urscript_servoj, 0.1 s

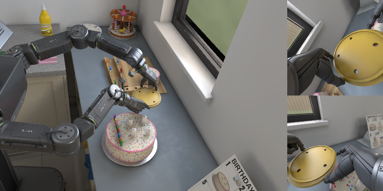R joints 89 10 -89 77 41 -61 123, 666 95 1054, 32 60 -73, 89 -46 0, 49, tips 11 -3 105, 12 81 106, 5 36 58, -8 34 51, -18 33 47. L joints 108 31 -114 62 94 -50 19, 710 222 1054, 2 8 -100, -98 21 0, 42, tips 11 -4 105, 12 -80 106, 6 -37 58, -8 -35 51, -18 -34 46. Torso joints 717. Base. Camera 548 -785 1909, 10 74 -67, 99 -3 12
servoj([1.5608, 0.1680, -1.5583, 1.3454, 0.7191, -1.0658, 2.1455]) # right
rq_move(100) # right
set_thumb([0.011, -0.003, 0.105]) # right
set_index([0.012, 0.081, 0.106]) # right
set_middle([0.005, 0.036, 0.058]) # right
set_ring([-0.008, 0.034, 0.051]) # right
set_little([-0.018, 0.033, 0.047]) # right
servoj([1.8818, 0.5394, -1.9948, 1.0751, 1.6480, -0.8740, 0.3312]) # left
rq_move(121) # left
set_thumb([0.011, -0.004, 0.105]) # left
set_index([0.012, -0.080, 0.106]) # left
set_middle([0.006, -0.037, 0.058]) # left
set_ring([-0.008, -0.035, 0.051]) # left
set_little([-0.018, -0.034, 0.046]) # left
set_torso([0.717])
set_base([0.000, 0.000, 0.0000])

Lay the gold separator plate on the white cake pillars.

servoj([1.5739, 0.3611, -1.5548, 1.5036, 0.7861, -0.9904, 2.0459]) # right
rq_move(146) # right
set_thumb([0.013, 0.001, 0.105]) # right
set_index([0.012, 0.078, 0.107]) # right
set_ring([-0.008, 0.035, 0.051]) # right
set_little([-0.017, 0.033, 0.047]) # right
servoj([1.9546, 0.4681, -2.0655, 1.1942, 1.5687, -0.9015, 0.6247]) # left
rq_move(167) # left
set_thumb([0.013, -0.006, 0.105]) # left
set_index([0.013, -0.076, 0.106]) # left
set_middle([0.006, -0.037, 0.057]) # left
set_ring([-0.009, -0.034, 0.052]) # left
set_base([0.000, 0.000, 0.0002])
